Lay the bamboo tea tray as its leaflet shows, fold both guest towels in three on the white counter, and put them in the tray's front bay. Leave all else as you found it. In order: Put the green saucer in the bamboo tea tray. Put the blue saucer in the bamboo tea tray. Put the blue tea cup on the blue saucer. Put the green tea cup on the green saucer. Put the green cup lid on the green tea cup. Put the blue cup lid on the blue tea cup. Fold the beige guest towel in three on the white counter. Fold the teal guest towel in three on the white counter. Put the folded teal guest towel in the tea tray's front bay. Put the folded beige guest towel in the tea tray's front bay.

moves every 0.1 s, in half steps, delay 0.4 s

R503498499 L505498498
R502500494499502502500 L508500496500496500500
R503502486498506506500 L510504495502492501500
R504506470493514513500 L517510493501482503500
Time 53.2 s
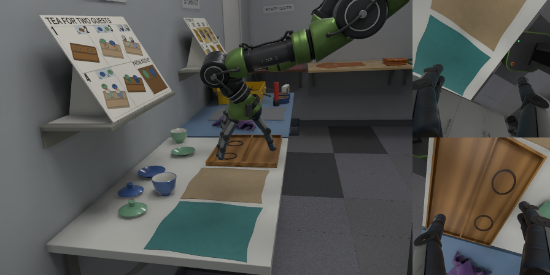C517 R529596605500600500402500478126t500425646i512574647m488574647e590520568 L523582481500600500598500522126t500575645i512426647m488426647e587499459

R504512453491522520500t500501500i500499500m500499500 L527516488503472503500
R507514439489530524500t500505500i500495500m500495500 L538518484505462504500
R508514429489534526500 L545518482505458504500t500499500i500501500m500501500
R508510424487538525500i500498500m500498500 L552516480504456506500t500495500i500505500m500505500
R508508422488540523500t500508502i500494501m500494501 L555514477504454506500
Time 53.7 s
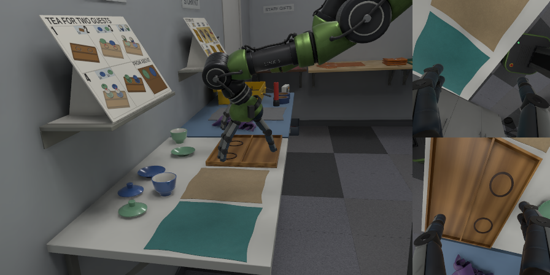C517 R529597601494600497401494485126t500425646i512574647m488574647e593522567 L525583481499600500595501530126t500575645i512426647m488426647e591504457

R510504419488540521500t500501500i500499500m500499500 L560512475505454504500i500503500m500503500
R511498415489542519500t500508502i500493502m500493502 L564508474507454505500t500492503i500506502m500506502
R514492412488542517500t500497499i500502499m500502499 L569502472507454505500t500499500i500501500m500501500
R516484408486544514500i500502499m500502499 L575500469507454505500t500492502i500507502m500507502
R519478405486544510500 L577496468505456504500t500487502i500510502m500510502
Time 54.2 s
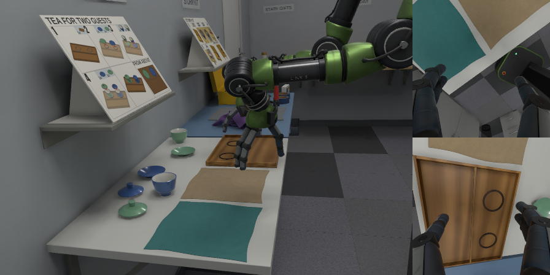C517 R529600587477597494403478510118t500433647i512567647m488567647e603527562 L534587477496600503583502556123t500571646i512431647m488431647e604516452

R520470401483544505500 L578496466504456506500t500485502i500511502m500511502
R523464400482542502500 L577494468504456506500t500506498i500495498m500495498
R524458396481542500500 L577496468504454506500t500512497
R525452392478542496500 L577496468504454506500
R529444389474540495500 L577496468504454506500
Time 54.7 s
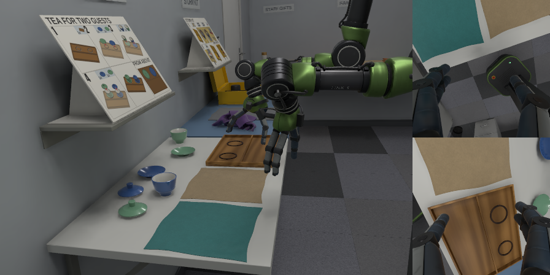C517 R532597569466594495414471541120t500431646i512568647m488568647e617531555 L548587471491600505560502580104t500560648i512439649m488439649e626527446

R531438388473536493500 L570496470504458506500
R531436388471534492500 L562496473502464505500
R529438396471530492500 L548496479502472505500
R526444408473524493500 L534498487501480503500
R522454427479518495500 L520498492
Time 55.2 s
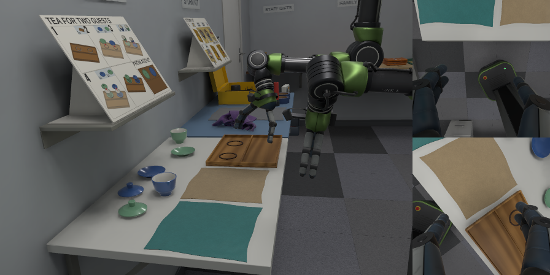C517 R537588546465594493430480569120t500431646i512568647m488568647e628532551 L564586465486599504530501595119t500568646i512432647m488432647e650532443

R515468450484512497500
R511480470489508496500 L504500499500498500500
hold
hold
hold
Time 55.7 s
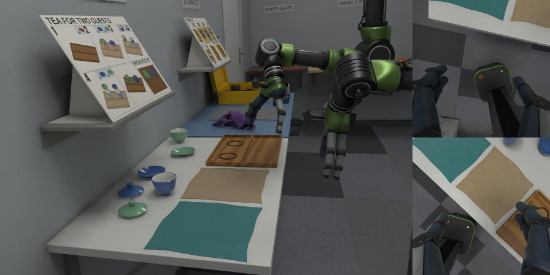C517 R542576526468593483445496583120t500431646i512568647m488568647e636532551 L572586461483599503514500599119t500569646i512432647m488432647e665532443

hold
L503498499
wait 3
R502498501 B501500499
B506497494
B515492485
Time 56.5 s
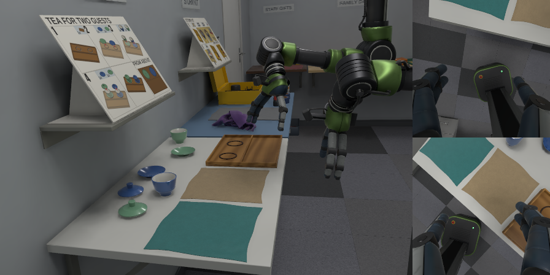C517 R543575524469593480447501585120t500431646i512568647m488568647e637532551 L572586461483599502513500599119t500569646i512432647m488432647e665532443

B525487475
R492504504500500500500 B535483466
R490506505 B543479458
B548475451
B552472447
B555470444
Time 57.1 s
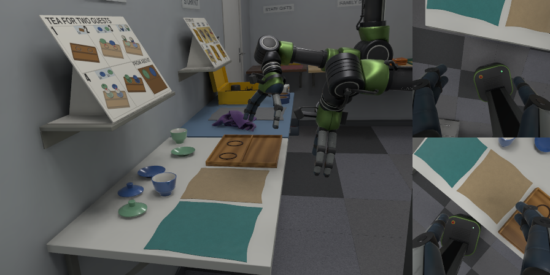C517 R537574532467593482451500587120t500431646i512568647m488568647e629532555 L563585468483598504519500598119t500569646i512432647m488432647e650532446

L505498504 B555470443
B554471445
B551473448
B546476453
B539480460
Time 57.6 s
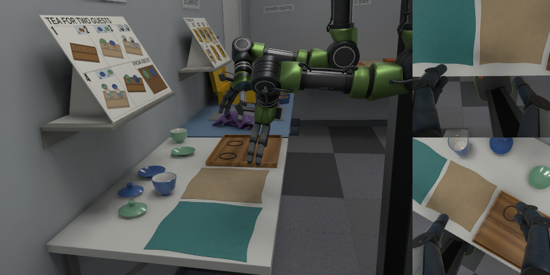C517 R514575567465593489469500595120t500431646i512568647m488568647e610532571 L526586498484599507538500593119t500569646i512432647m488432647e608532460

B531484468
B522489477
B513494487
hold
hold
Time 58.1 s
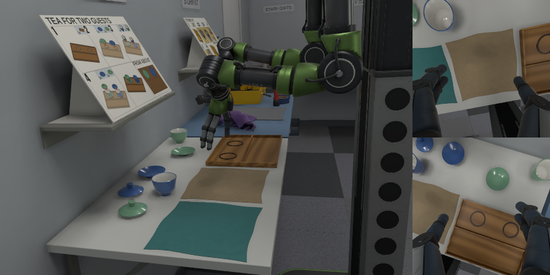C517 R501575602463593495487500599120t500431646i512568647m488568647e598532587 L501586532486599509554500584119t500569646i512432647m488432647e577531477

hold
hold
hold
hold
hold
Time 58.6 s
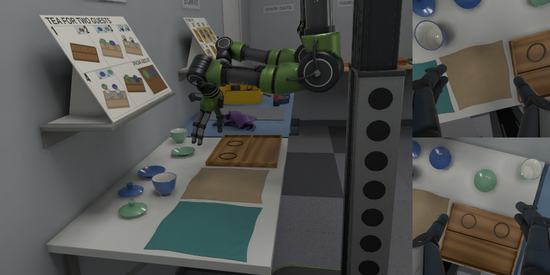C517 R500574608463593496490500600120t500431646i512568647m488568647e596532589 L498586538486599510556500583119t500569646i512432647m488432647e574531480

hold
hold
hold
hold
hold
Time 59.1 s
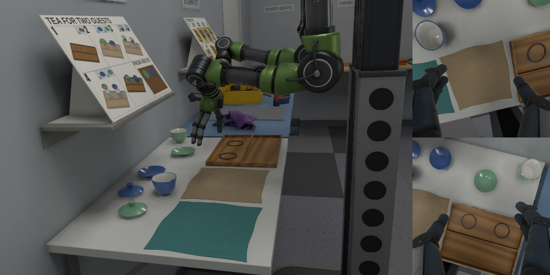C517 R499575608463593496490500600120t500431646i512568647m488568647e596532589 L497586538486599510556500583119t500569646i512432647m488432647e573532480

hold
R503502499 L503502499
R503514499e500514500 L503514499e500514500
R503530499e500532500 L503532499e500532500
R503550499e500548500 L503550499e500548500
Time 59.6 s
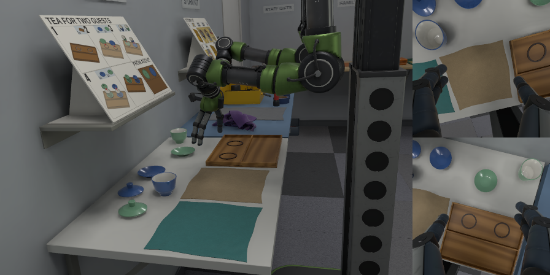C517 R500575607463593496490500600120t500431646i512568647m488568647e596532589 L497586538486599510556500583119t500569646i512432647m488432647e573532480

R503562499e500554500 L503562499e500554500
R502562501e500554500 L502562501e500554500
R503556499e500554500 L502556501e500554500
R503552499e500554500 L503552499e500554500
R503548499e500554500 L503548499e500554500
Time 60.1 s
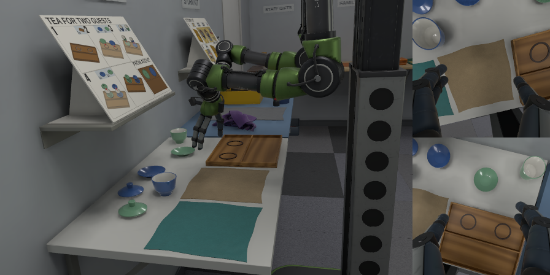C517 R500580607463593496490500600120t500431646i512568647m488568647e596538589 L498592538486599510556500583119t500569646i512432647m488432647e573538480

R503538499e497554501 L501540498e500554500
hold
hold
R500502500
hold
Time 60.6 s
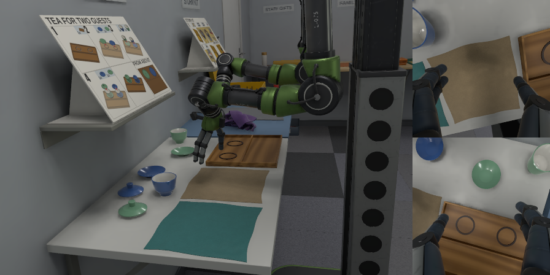C517 R500592607463593496490500600120t500431646i512568647m488568647e596547589 L498603538486599510556500583119t500569646i512432647m488432647e573547480

hold
hold
R489508500500504500500
R474518501500510500500
R446534502501520498500
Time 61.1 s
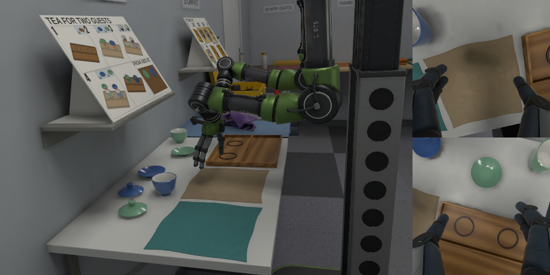C517 R500594608463593496490500600120t500431646i512568647m488568647e596552589 L497606538486599510556500583119t500569646i512432647m488432647e573551480

R423548502501528498500
R406560503503534497500
R401562503503536497500
R408558503503534499500
R421548502500528500500
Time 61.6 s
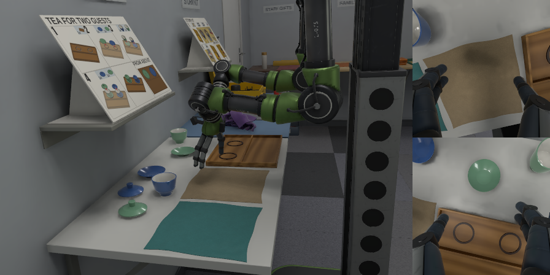C517 R494598608464593499497500600120t500431646i512568647m488568647e594552591 L497606538486599510556500583119t500569646i512432647m488432647e573551480

R442536501500522500500
R461524501500514500500
hold
hold
R500500500
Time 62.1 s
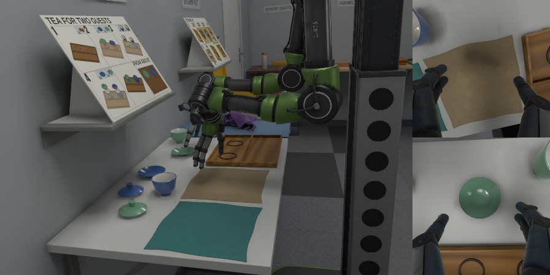C517 R475610609467594508520499598120t500431646i512568647m488568647e580551595 L497606538486599510556500583119t500569646i512432647m488432647e573551480

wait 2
R493510502500502500500
R483524505
R475538506502502501500
R474546508
R479544505
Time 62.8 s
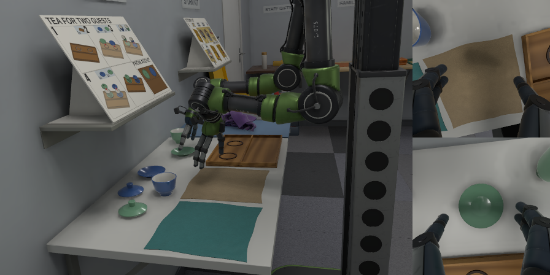C517 R471613609467594510525499597120t500431646i512568647m488568647e576550596 L497606538486599510556500583119t500569646i512432647m488432647e573551480

R486534504
hold
hold
hold
R503500499t500503500i500496500m500496500
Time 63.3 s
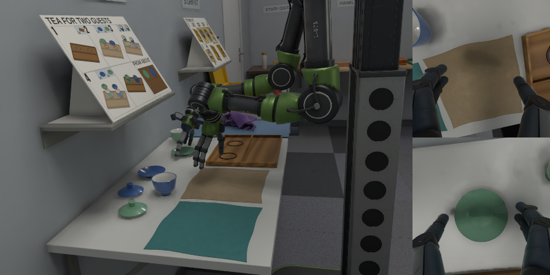C517 R466621611467594511526498597120t500431646i512568647m488568647e570549598 L497606538486599510556500583119t500569646i512432647m488432647e573551480

Rt500511500i500488500m500488500
Ri500488500m500488500
Rt500510500i500489500m500489500
Rt500510499i500489500m500489500
Rt500509499i500495500m500495500
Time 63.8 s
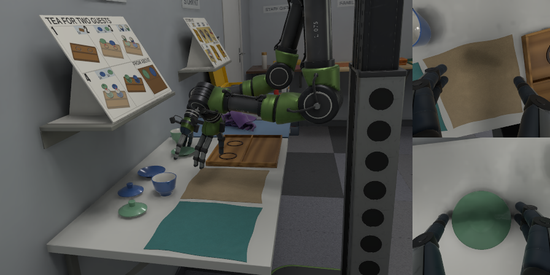C517 R466623611467594511526498597117t500432646i512566647m488566647e569549598 L497606538486599510556500583119t500569646i512432647m488432647e573551480

Rt500501500i500499500m500498500
Rt500504501i500496501m500495501
Rt500509502i500491501m500491501
Rt500511501
Rt500512501i500489500m500489501
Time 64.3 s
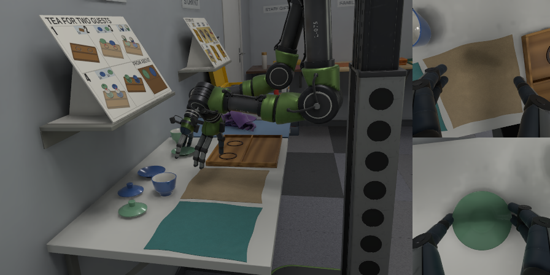C517 R466623611467594511526498597094t500444645i512554646m488555646e569549598 L497606538486599510556500583119t500569646i512432647m488432647e573551480

hold
Rm500488501
hold
hold
R508492496
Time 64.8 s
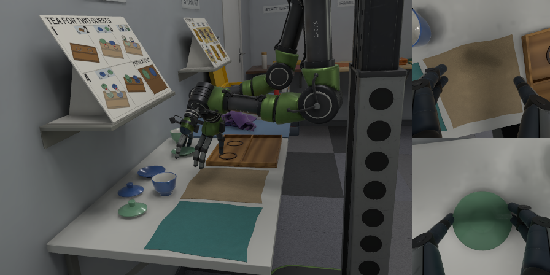C517 R466623611467594511526498597093t500445646i512554647m488555646e569549598 L497606538486599510556500583119t500569646i512432647m488432647e573551480

R517484493
R535468485
R555454477
R580444467
R598442458t500512500i500492500m500489500
R613448451
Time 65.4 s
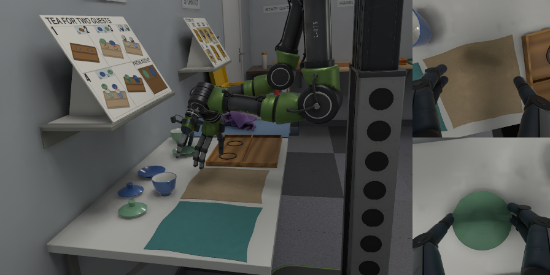C517 R467622610467594511526498597093t500444646i512554646m488554646e570549598 L497606538486599510556500583119t500569646i512432647m488432647e573551480

R622460450
R624480449
R622500448
R610518454
R592530463
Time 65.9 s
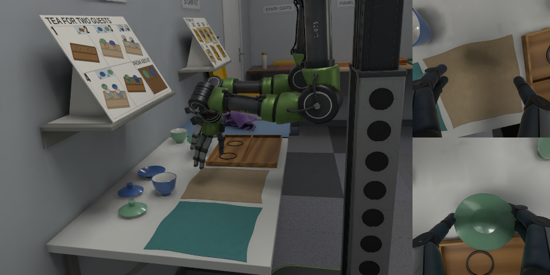C517 R488610601467594511526498597084t500448646i512547646m488550646e594552591 L497606538486599510556500583119t500569646i512432647m488432647e573551480

R565532472
R543528481
hold
R510508495
hold
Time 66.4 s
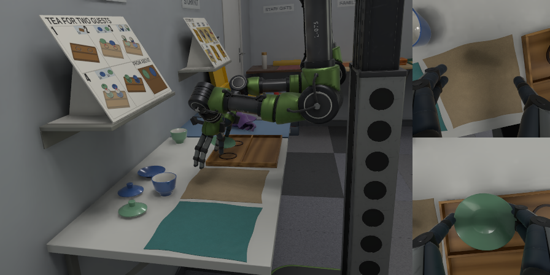C517 R509613592467594511526498597084t500448646i512547646m488550646e616549587 L497606538486599510556500583119t500569646i512432647m488432647e573551480

hold
hold
R501506498
R501514496
R499522496
R499524496
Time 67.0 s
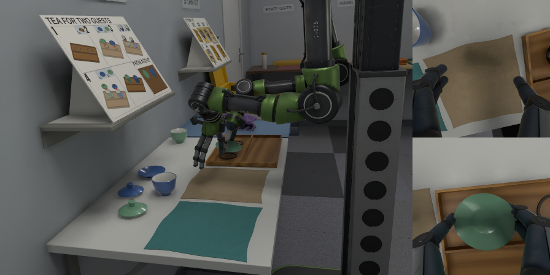C517 R512616591467594511526498597084t500448646i512547646m488550646e618548586 L497606538486599510556500583119t500569646i512432647m488432647e573551480

R499522496
R501516498
R503510499
Rt500509500i500496501m500493501
Rt500503500i500499500m500498500
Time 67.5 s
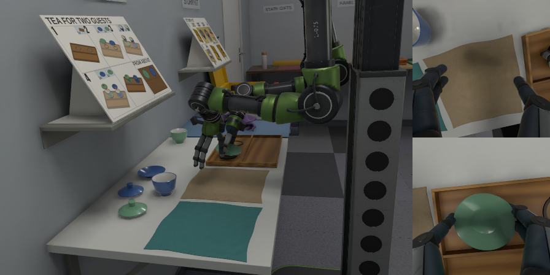C517 R512619591467594511526498597084t500448646i512547646m488550646e618548587 L497606538486599510556500583119t500569646i512432647m488432647e573551480

Rt500499500i500501500m500501500
Rt500498500i500502500m500502500
Rt500497500i500503500m500503500
R500500500t500496500i500504500m500504500
Rt500487500i500515500m500514500
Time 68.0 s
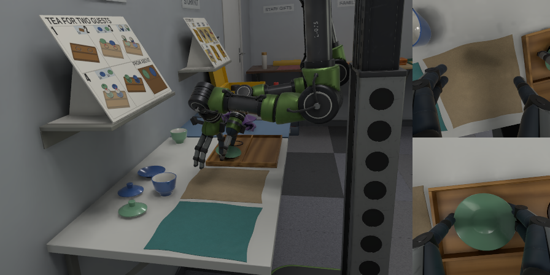C517 R511621590467594511526498597085t500447646i512548647m488551646e617548587 L497606538486599510556500583119t500569646i512432647m488432647e573551480

Rt500484500i500518500m500516500
Rt500490500m500518500
hold
Rm500502500
Rm500496501
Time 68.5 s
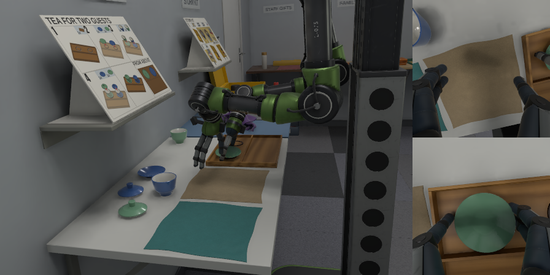C517 R511621590467594511526498597103t500438646i512557647m488559646e617548587 L497606538486599510556500583119t500569646i512432647m488432647e573551480

hold
hold
R506484502m500499500 L492500506501496503500
R507466509498500499500t500503500i500496500m500496500 L478502514502490505500
R511442534497502497500t500504500i500495500m500494500 L455506524504480508500
R512428562496504494500i500495500m500496500 L435510534506472513500
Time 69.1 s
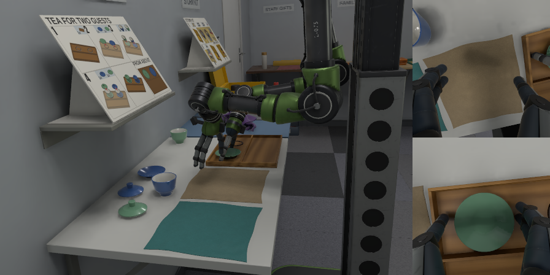C517 R511621590467594511526498597120t500431646i512568647m488569647e617548587 L497606538486599510556500583119t500569646i512432647m488432647e573551480

R513426589496506494500t500504500i500495500m500496500 L420512542507466515500
R513432608498508495500t500504500i500496500m500496500 L411514543507462517500
R517440619501510498500 L406514543506460519500
R522444623501512503500t500500499i500499500m500500499 L404516542505460521500
R528448625504514508500t500504500i500496500m500497500 L404516542505460521500
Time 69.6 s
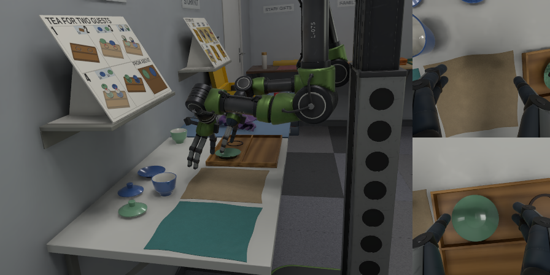C517 R513610599469595509527500596110t500436646i512562647m488563647e616548583 L487607543479597510544500590119t500569646i512432647m488432647e568552483

R532448624505516510500t500501500i500499500m500499500 L405516541503460520500
R535450623506518513500t500506501i500495501m500495501 L406514539503460520500
R535450623507518515500t500500499i500501500m500501500 L409514536502462520500
R537454623509518516500t500499500m500501500 L417514530500466519500
R539456624509520516500 L430512524501472515500
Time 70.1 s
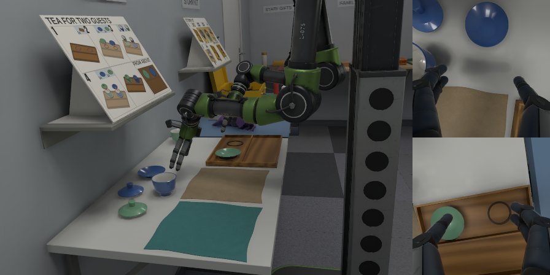C517 R517600622468594511534501594102t500439646i512558647m488559647e609549578 L469611551465594505519501598119t500569646i512432647m488432647e560552487

R539456622511520517500t500499500 L449508518500480513500
R540458620511520517500 L468504512501486509500
R537462606512516515500 L483502505
R531468592511514512500
R523476566507510509500
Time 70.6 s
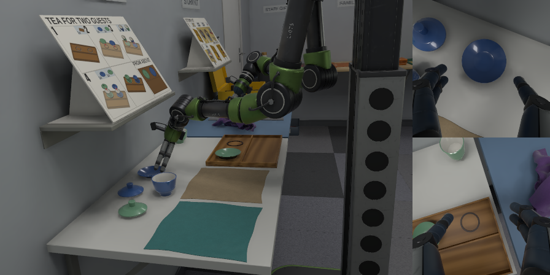C517 R524590648460589520546501589102t500440646i512558647m488559647e600551578 L451614558454589496494502600119t500569646i512432647m488432647e549550495

R516484544504508506500
R509490522
R505494510 L501498498
hold
R503498499
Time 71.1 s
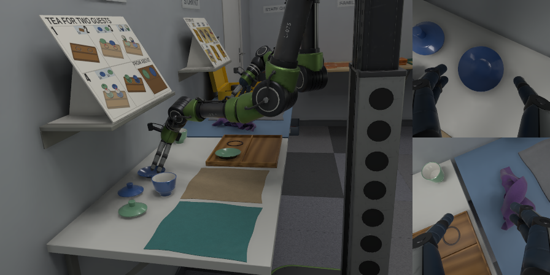C517 R530583668454583530555501584102t500440646i512559647m488559647e594552585 L448614559452587494489501599119t500569646i512432647m488432647e546549497

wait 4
R501498496 L503498497
hold
hold
hold
L489508496
L476518496
